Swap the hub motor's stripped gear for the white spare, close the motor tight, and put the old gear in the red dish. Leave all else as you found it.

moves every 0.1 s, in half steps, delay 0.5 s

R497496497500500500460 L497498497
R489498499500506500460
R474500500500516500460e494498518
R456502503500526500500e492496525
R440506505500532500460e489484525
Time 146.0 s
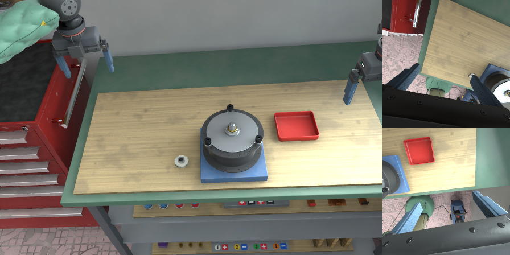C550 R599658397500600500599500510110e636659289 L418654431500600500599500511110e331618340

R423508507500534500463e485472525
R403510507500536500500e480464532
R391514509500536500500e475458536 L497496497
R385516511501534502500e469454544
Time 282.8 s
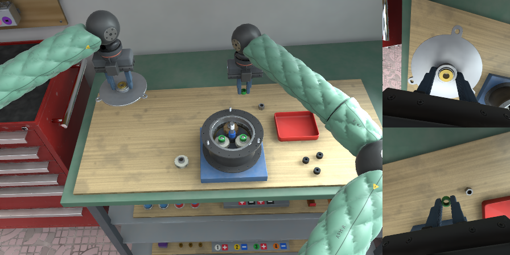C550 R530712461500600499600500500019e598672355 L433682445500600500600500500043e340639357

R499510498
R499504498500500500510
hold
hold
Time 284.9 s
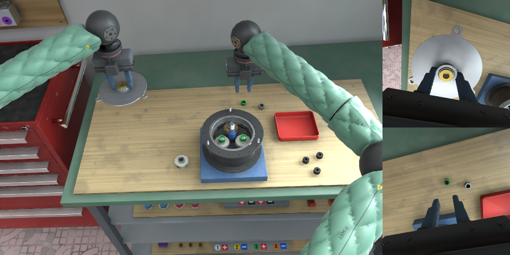C550 R529704457500600500600500500029e599670354 L433682445500600500600500500043e340639357

R469468409e514494483
R471484415e513502487
R478504432e509510492
R485520453e506516498
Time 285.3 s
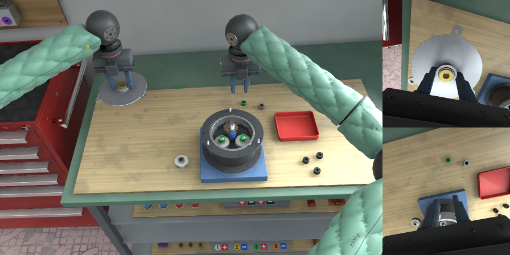C550 R523690440500600500600500500029e604665348 L433682445500600500600500500043e340639357

R488530473e504514499
R495530491e498516507
R497524497e498514507
R499516498
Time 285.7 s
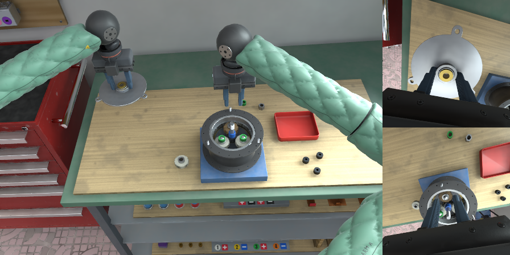C550 R517684421500600500600500500029e609663342 L433682444500600500600500500043e340639357

R497506497
hold
hold
hold
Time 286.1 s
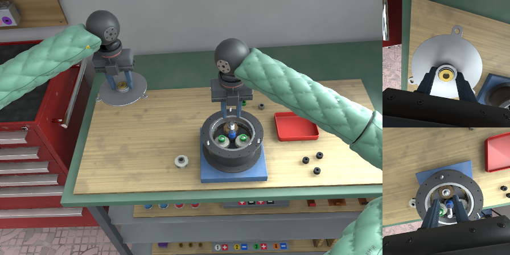C550 R516690417500600500600500500029e611665340 L433682445500600500600500500043e341639357

R499502498
R499510498
R499518496
R499524496
R499528498
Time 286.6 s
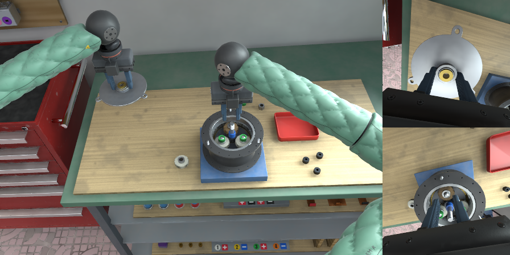C550 R516693417500600500600500500029e612666340 L433682445500600500600500500043e340639357

R499530498
R497522497
R497510497
hold
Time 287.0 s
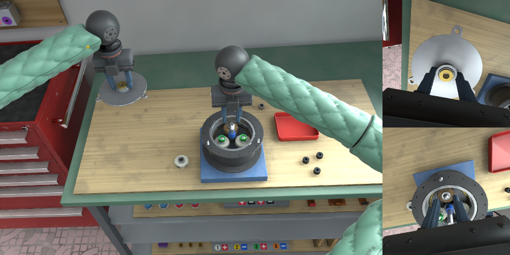C550 R516696417500600500600500500029e612667339 L433682445500600500600500500043e341639357

hold
R499496498502500499471
hold
hold
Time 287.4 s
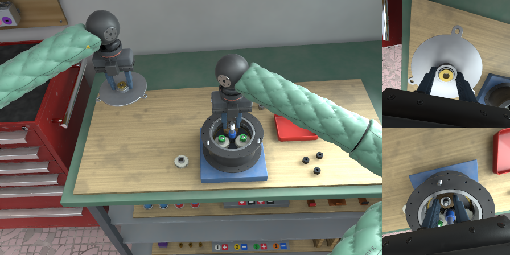C550 R516703417500600500600500500029e613670339 L433682445500600500600500500043e341639357

R497498497
hold
hold
R497492497
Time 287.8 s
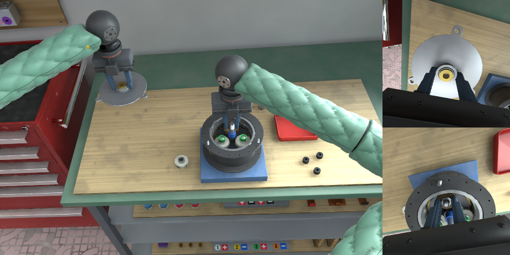C550 R516703417500600500600500500021e613670339 L433682445500600500600500500043e340639357

R497486497
R499474498
R499464498
R497454497
R497444497e488482510
R497432497e485472510
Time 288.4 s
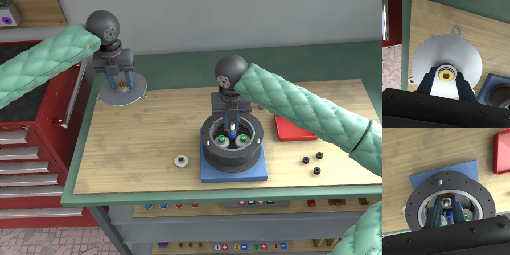C550 R516703417500600500600500500021e613670339 L433682445500600500600500500043e341639357

R503428497
R535440508
R569462518
R593490525
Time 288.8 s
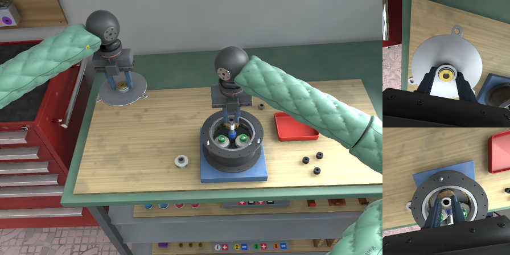C550 R516696417500600500600500500021e612668340 L433682445500600500600500500043e340639357

R602512527e527522473
R608528528e529524469
R604536526e524528475
R600546527e522532477
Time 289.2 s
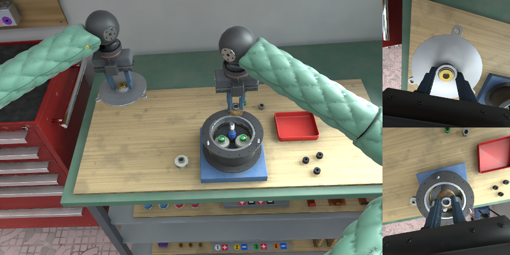C550 R519683418500600500600500500021e611663339 L432682445500600500600500500043e341639357

R593552525e519530479
R582562521e518532480
R571564517e513528487
R551560512
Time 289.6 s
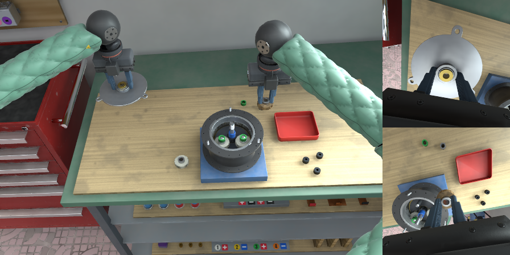C550 R544686425500600500600500500021e619667331 L433682445500600500600500500043e341639357

R532556507
R515544503
R506532501
R499514498500500500500
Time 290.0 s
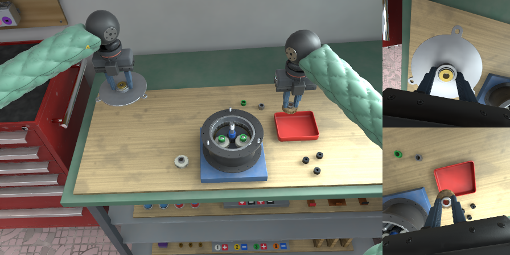C550 R564699430500600500600500500021e624673324 L433682445500600500600500500043e340639357

hold
hold
hold
hold
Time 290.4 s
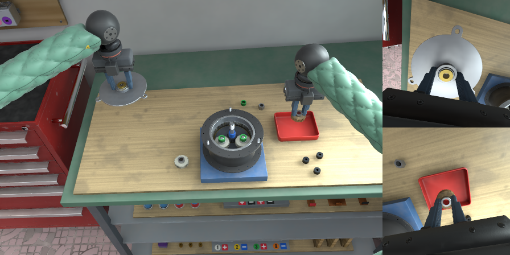C550 R571711432500600500600500500021e627678321 L433682445500600500600500500043e340639357

R497504497
R497514497
R499524498
R499530498
R500534497
R500532497
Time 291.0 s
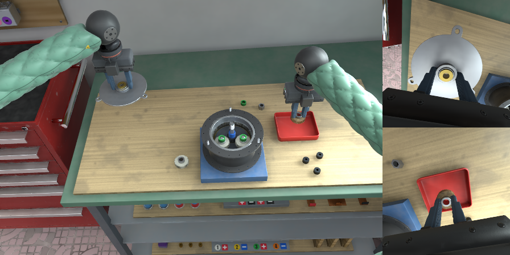C550 R571713432500600500600500500021e627679320 L433682445500600500600500500043e340639357

R499520498
R497508497500500500511
R497500497e493494511
Re493494511
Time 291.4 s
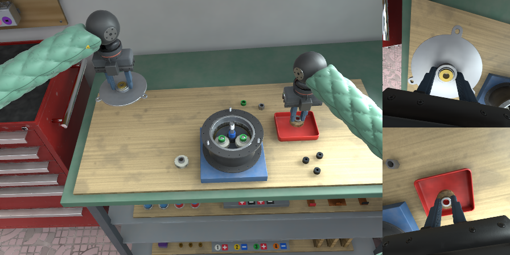C550 R571718432500600500600500500021e627681320 L433682445500600500600500500043e340639357

hold
hold
hold
R499492498
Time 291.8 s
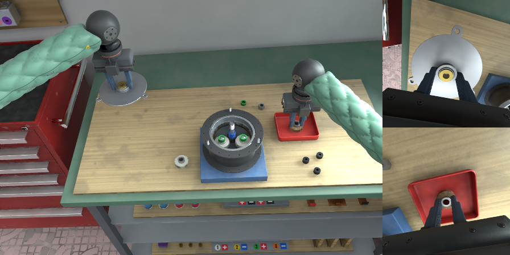C550 R571724432500600500600500500024e628682320 L433682445500600500600500500043e340639357

R499486498500502500500
R497478497500506500500
R497470497500512500500
R493456495500518500500
R485442494500522500500
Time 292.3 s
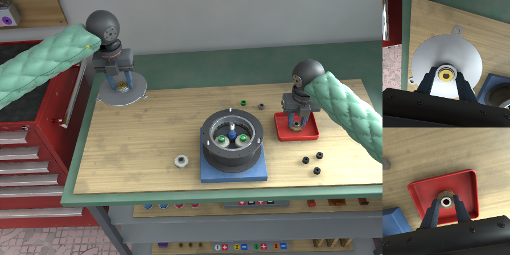C550 R571724432500600500600500500032e628681319 L433682445500600500600500500043e340639357

R470428489500524500500
R452420482502524499500
R431416476502522499500e479472531
R416416473500522500500e471462540
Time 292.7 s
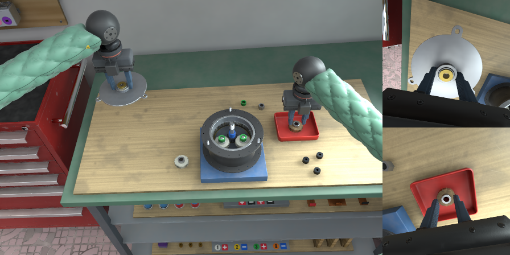C550 R571720432500600500600500495032e628681320 L433682445500600500600500500043e340639357

R408422470498524501500
R402430466498524501500
R394436465500522500500
R393446464500522500500e458464547
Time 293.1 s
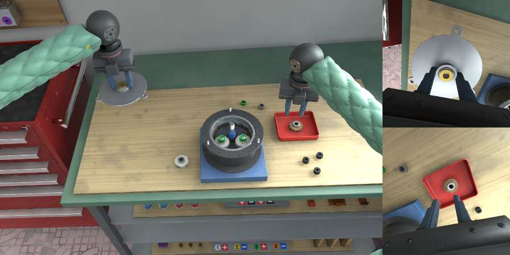C550 R566708431500600500598500480032e626677322 L433682445500600500600500500043e340639357

R386452462500524500500e456460547
R382460460500524500500
R383472461500522500500
R383484461498522501500
